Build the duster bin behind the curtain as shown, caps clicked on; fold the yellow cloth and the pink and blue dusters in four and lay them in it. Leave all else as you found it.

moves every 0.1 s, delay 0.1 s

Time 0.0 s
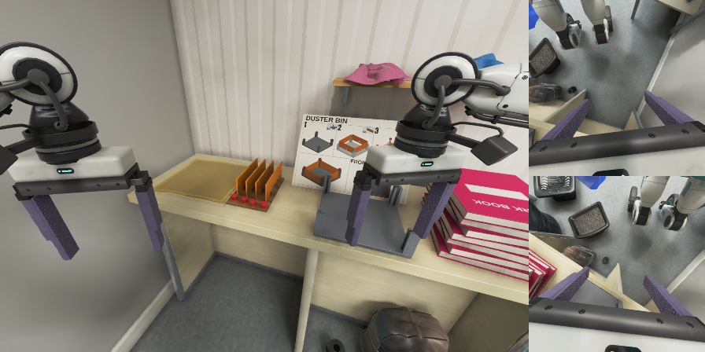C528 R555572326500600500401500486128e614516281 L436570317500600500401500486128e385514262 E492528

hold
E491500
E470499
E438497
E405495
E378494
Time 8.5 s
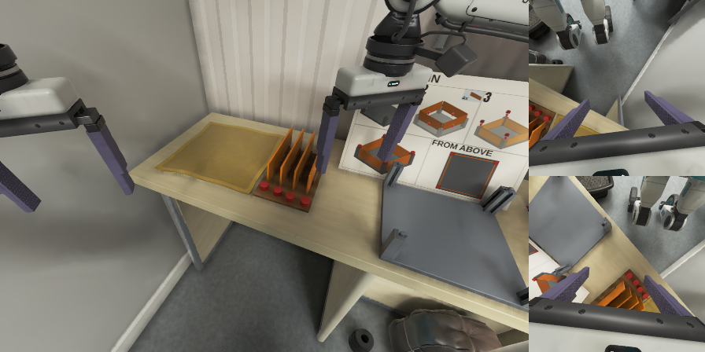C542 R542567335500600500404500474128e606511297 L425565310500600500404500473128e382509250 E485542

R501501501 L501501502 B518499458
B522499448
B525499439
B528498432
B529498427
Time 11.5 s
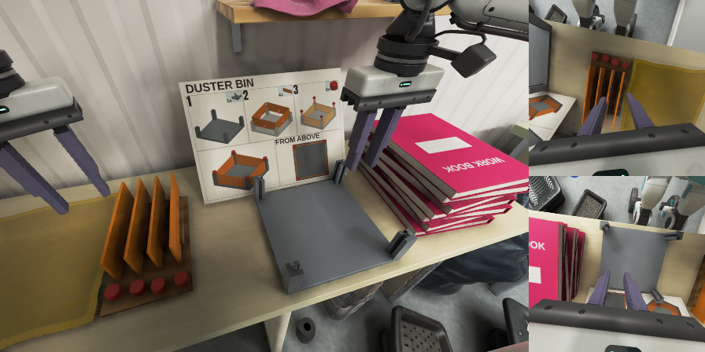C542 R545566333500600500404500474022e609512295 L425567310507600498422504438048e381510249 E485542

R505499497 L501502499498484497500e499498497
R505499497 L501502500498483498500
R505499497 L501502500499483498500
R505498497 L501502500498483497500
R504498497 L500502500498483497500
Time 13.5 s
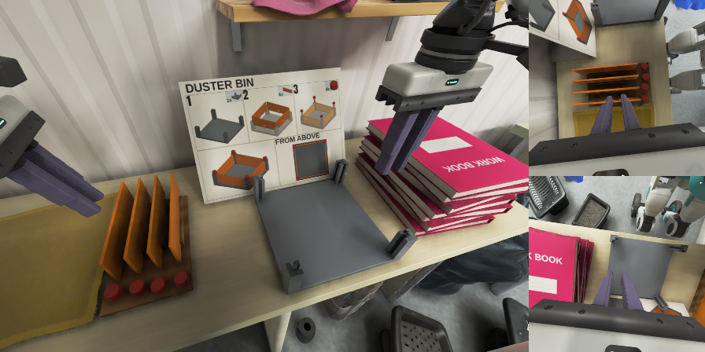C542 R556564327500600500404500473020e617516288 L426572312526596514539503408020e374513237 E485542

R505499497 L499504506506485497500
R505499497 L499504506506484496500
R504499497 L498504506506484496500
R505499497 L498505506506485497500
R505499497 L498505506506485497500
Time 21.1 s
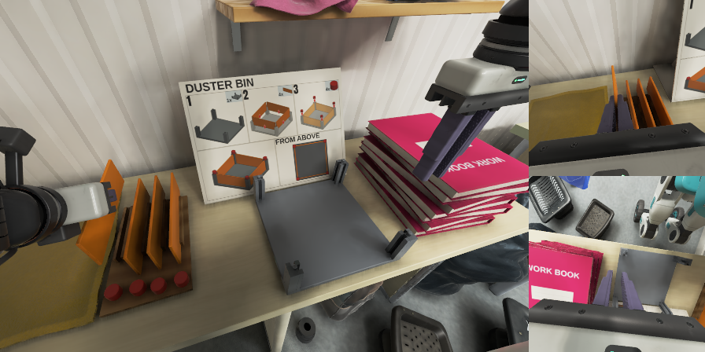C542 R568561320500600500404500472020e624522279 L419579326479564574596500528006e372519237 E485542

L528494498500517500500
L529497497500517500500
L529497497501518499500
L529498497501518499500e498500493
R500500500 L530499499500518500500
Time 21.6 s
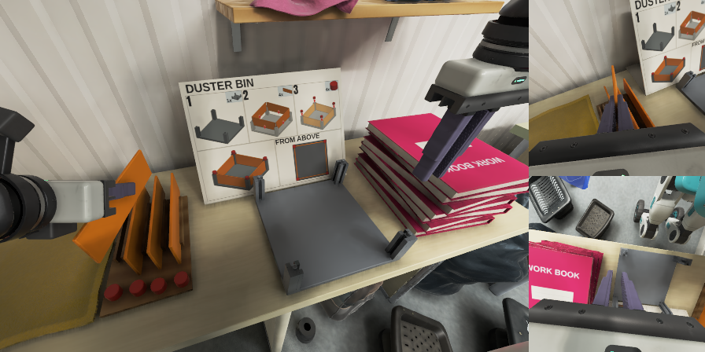C542 R568561320500600500404500472020e624522279 L434574325502564577600500497006e370519232 E485542

L531498502500518500500
L531499504500518500500
L531500504500517500500
L531500504500517500500e507492512
L531500504500518499500
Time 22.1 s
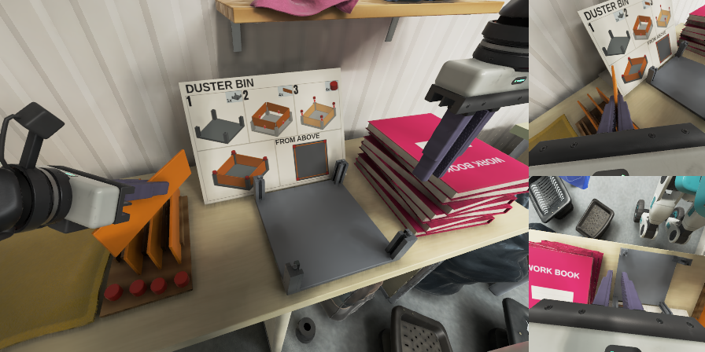C542 R568561320500600500404500472020e625522279 L451574326527564572594500465006e372517235 E485542

L531499504500518499500
L531500503500517500500
L531500503500517500500
L532500504500518500500
L535499508500518500500e517497526
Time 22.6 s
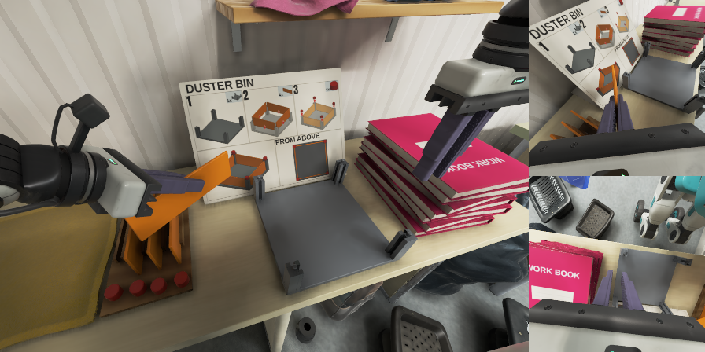C542 R568561320500600500404500472020e624522279 L468574328549564559577500436006e377513244 E485542

L540500513501516500500
L543501517501515500500
L544500520500514500500
L543500522500513500500
L543501522501513499500
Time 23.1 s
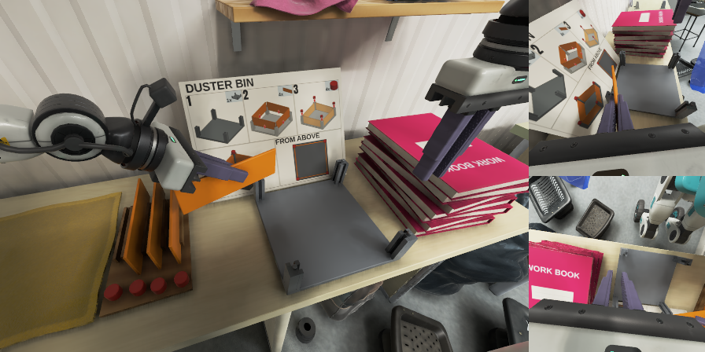C542 R568561320500600500404500472020e624522279 L490574336564565541554500416006e388517262 E485542

L543501522501513499500
L543501522501513500500
L543501522501511500500
L541501523501508500500
L535502522501504500500
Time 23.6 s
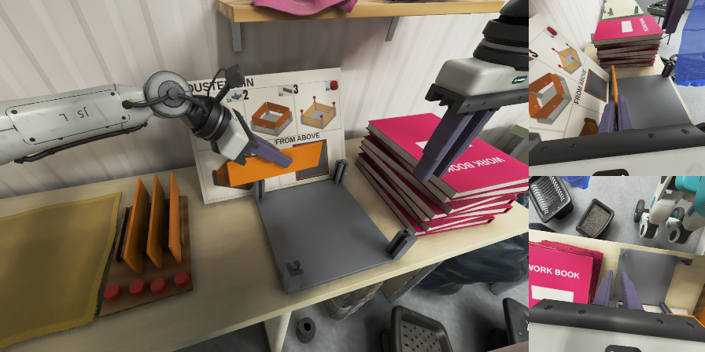C542 R568561320500600500404500472020e624522279 L514575348573564524532499405006e410530280 E485542

L529503519501501500500
L521503515
L514501511
L507500506
hold
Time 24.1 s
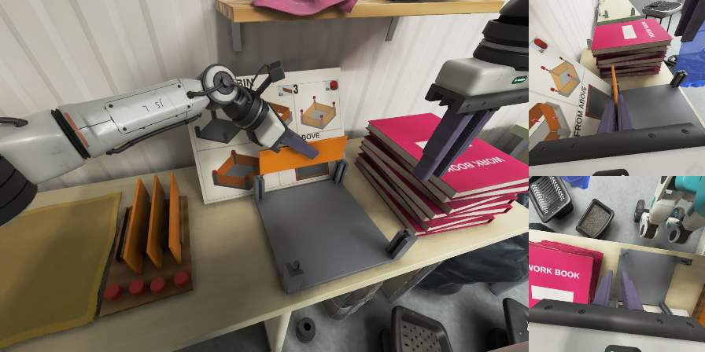C542 R568561320500600500404500472020e624522279 L528576357574564521528500404006e429534286 E485542

hold
hold
hold
hold
L499502501
L499504501
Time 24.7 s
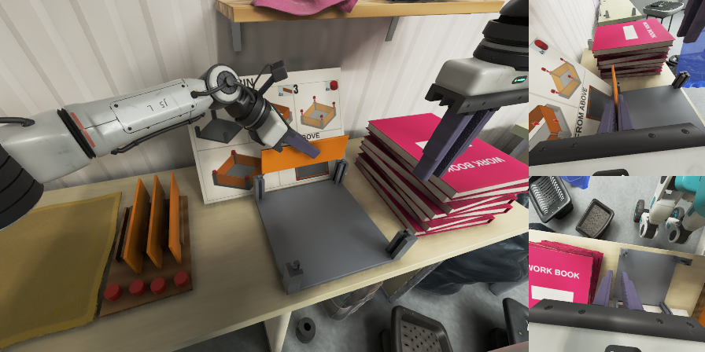C542 R568561320500600500404500472020e624522279 L529576357574564522528500404006e429534286 E485542

L499505501
L500504500
L500505500
L500505500
L500505500
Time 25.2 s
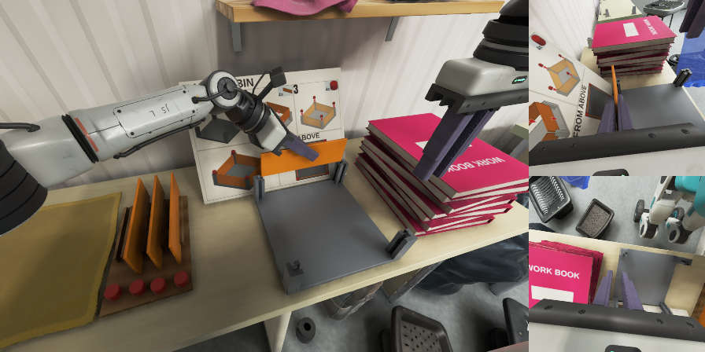C542 R568561320500600500404500472020e624522279 L528579358573564522528500404006e429536286 E485542

L500505500
L500506500
L500506500
L500505500
L500505500
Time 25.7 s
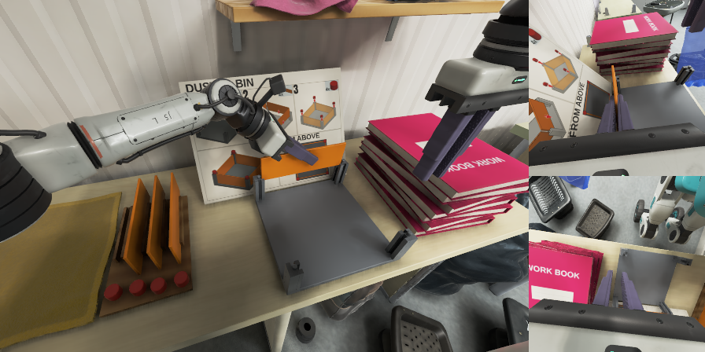C542 R568561320500600500404500472020e624522279 L528582358574564522528500404006e429537286 E485542

L500506500
L500506500
L500505500
L500505500
L500506500
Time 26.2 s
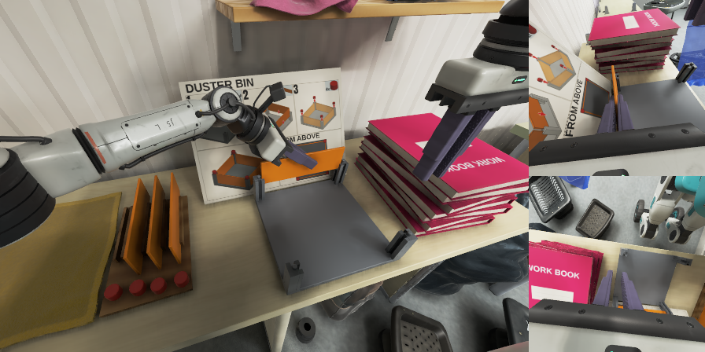C542 R568561320500600500404500472020e624522279 L529585358574564522528500404006e429539286 E485542

L500506500
L500506500
L500505500
L499505500
L499505500
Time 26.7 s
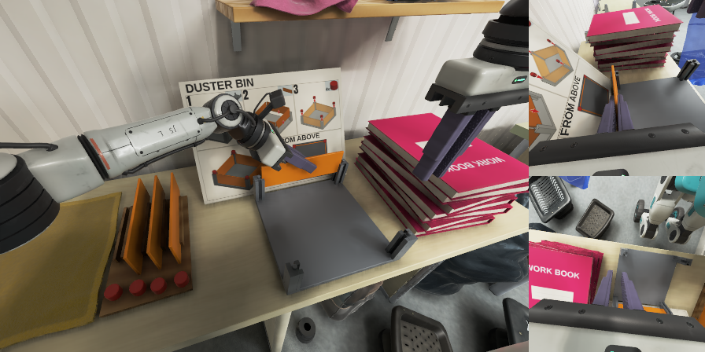C542 R568561320500600500404500472020e624522279 L529588358574564522528500404006e430541286 E485542

L500506500
L500506500
L500506500
L500505500
L500505500
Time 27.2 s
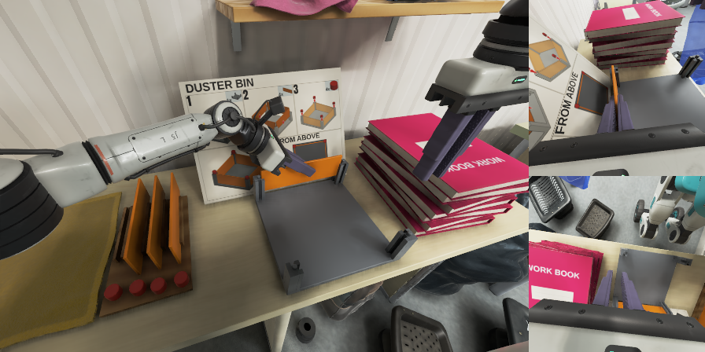C542 R568561320500600500404500472020e624522279 L528591358574564522528500404006e430543286 E485542

L500505500
L500505500
L500505500
L500506500e502500501
L500506500
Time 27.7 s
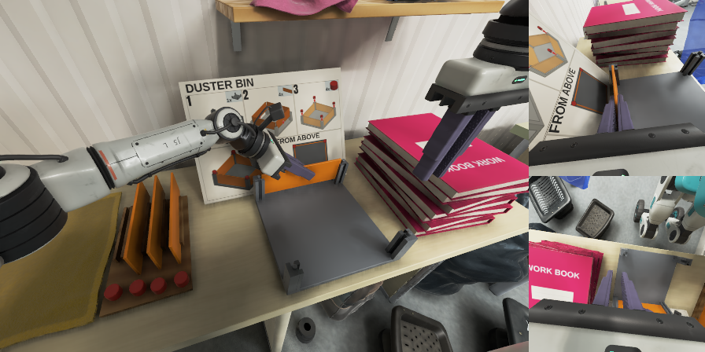C542 R568561320500600500404500472020e624522279 L529594358573564522528500404006e430545286 E485542

L500505500
L499506500
L500505500
L500503500
L500503500
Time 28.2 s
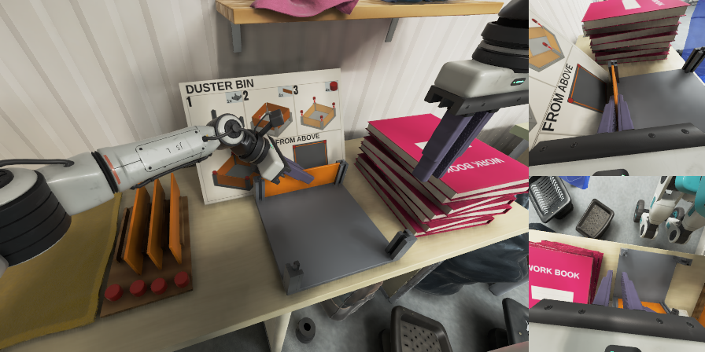C542 R568561320500600500404500472020e625522279 L528597358573565522528500404006e430546286 E485542

L500503500
hold
L500500500500500500500
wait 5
L500500500500500500515
hold
hold
hold
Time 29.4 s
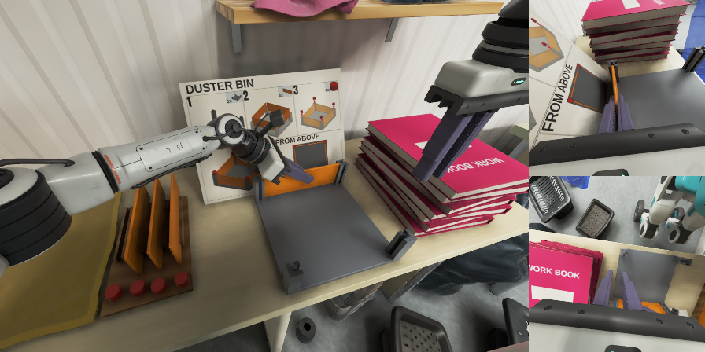C542 R568561320500600500404500472020e625522279 L528597358573565522528500404014e431546286 E485542

hold
hold
L500500500
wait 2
L499493500
L498485499500500499500
L497477499
L495472499
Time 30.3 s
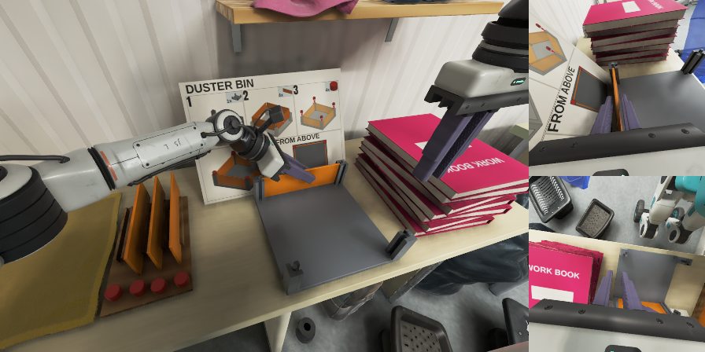C542 R568561320500600500404500472020e625522279 L528594357573564522528500404021e430544286 E485542

L489467496499497501500
L480468492498493502500
L471479489497489503500
L465493486496486504500
L463499484496484504500
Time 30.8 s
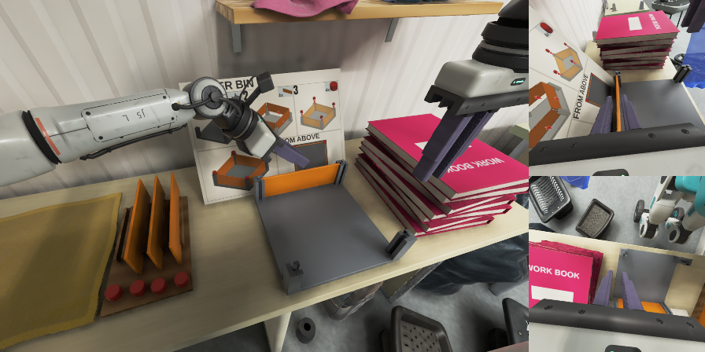C542 R568561320500600500404500472020e625522279 L519579354569567527538499407021e419531284 E485542

L462499483496484504500
L462499483496484504500e481459479
L462499484496484505500
L462499484496484505500
L462499483495484505500
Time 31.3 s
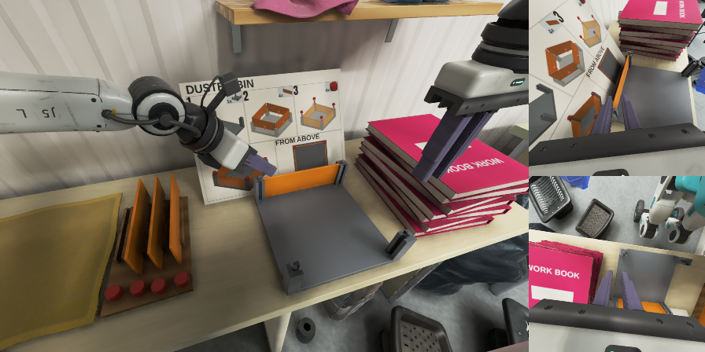C542 R568562320500600500404500472020e625522279 L499579345553573542564497423021e406510272 E485542

L462499483495483505500
L462499484496483505500
L463499484496484504500e497476478
L463500486495484504500e497481480
L465502489493484503500e497488485
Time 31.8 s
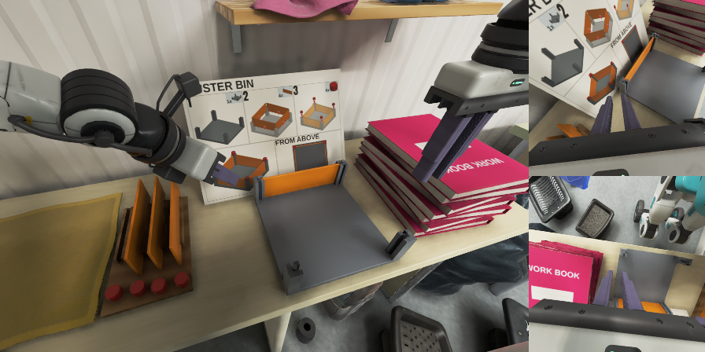C542 R568562320500600500404500472020e625522279 L478578336533580550585499447021e402493259 E485542

L467504492492484502500
L469504494493484501500
L469504494493485501500e492502495
L469503495492485501500e488507497
L469504495492484501500e491506497
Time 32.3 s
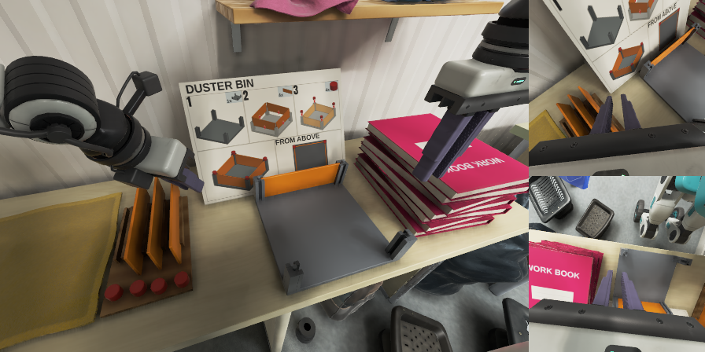C542 R568561320500600500404500472020e624522279 L460579331516587546597496474021e399490253 E485542

L469505494493484502500e493504496
L469504493493485502500e490508497
L469503493493485501500e490508498
L470503494493484501500e494504498
L470504494493484501500e493508499
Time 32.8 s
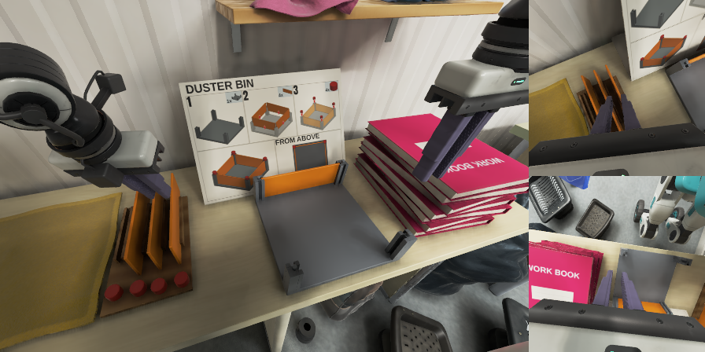C542 R568561320500600500404500472020e625522279 L443581328502593536600496504021e393494251 E485542

L471505494493485501500e491511500
L477512494494488501500
L484518496496492501500e495511505
L492519498498496501500e493516506
L497515500
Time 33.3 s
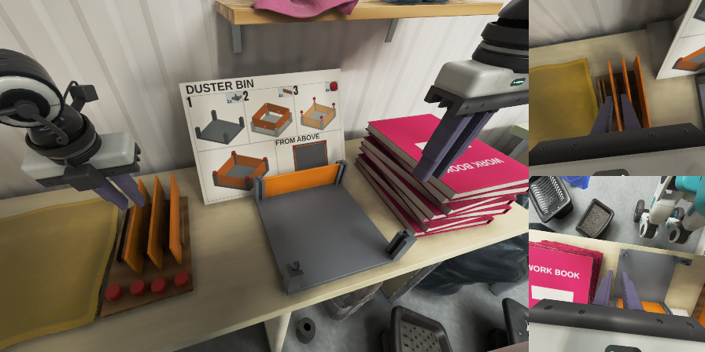C542 R568562320500600500404500472020e625522279 L429587325493597525596499529021e389499252 E485542

L500509500500500500500
hold
hold
hold
L500501500
L500504500
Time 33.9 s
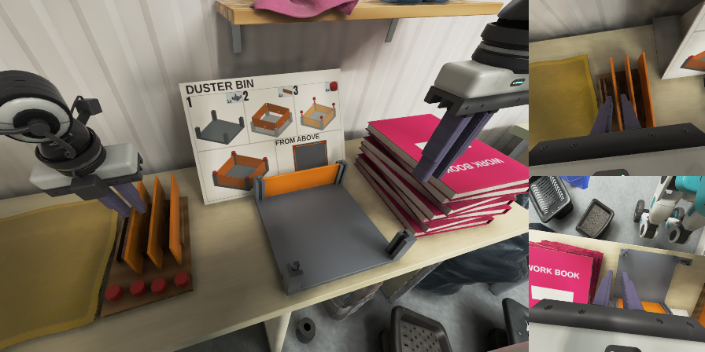C542 R568562320500600500404500472020e625522279 L428591325493597524596500530021e388503253 E485542

L500506500
L500506500
L500506500
L500506500
L500505500
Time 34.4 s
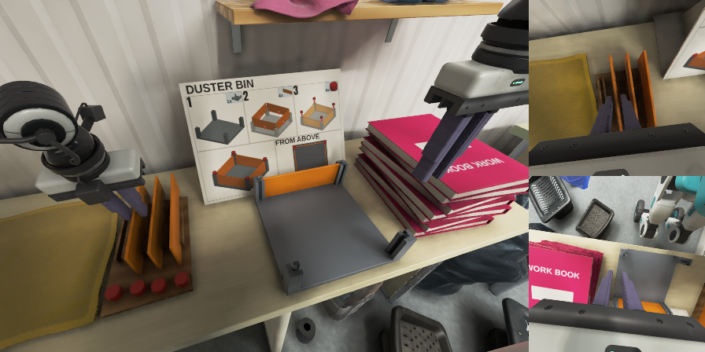C542 R568562320500600500404500472020e625522279 L428594325493597524596500530021e388504254 E485542

L500505500
L500506500
L500506500
L500506500
L501506500
